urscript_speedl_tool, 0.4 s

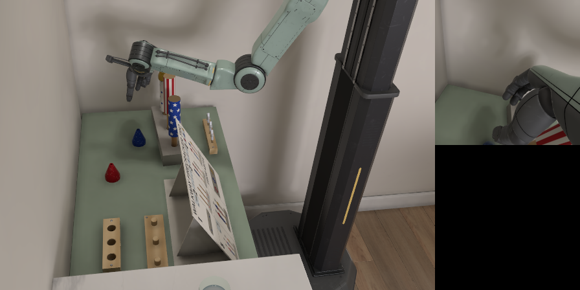R -253 984 1516, -23 97 3, 12 0 99, 56, tips 20 19 149, 31 94 150, 8 94 150, -13 48 80. Base. Camera 1195, 3 63 78, 100 -5 0

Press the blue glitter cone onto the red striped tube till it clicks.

speedl(in_tool([-0.104, -0.060, 0.196, -0.06, -0.08, 0.17]), a=5)
rq_move(131)
set_thumb([0.000, 0.000, 0.000])
set_index([0.000, 0.000, 0.000])
set_middle([0.000, 0.000, 0.000])
set_ring([0.000, 0.000, 0.000])
set_base([0.000, 0.000, 0.000])
